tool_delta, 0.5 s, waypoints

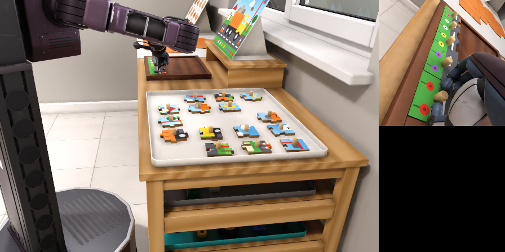R -127 396 1356, 0 100 2, 6 -2 100, 12, tips 14 22 91, 14 57 92, 5 36 62, -8 34 55, -17 32 48. Base. Camera 1161, 1 43 90, 100 -2 0

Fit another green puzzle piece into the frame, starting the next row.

R473454460501500519499t500500500i500500500m501500501r500500501l500500501 B500500500
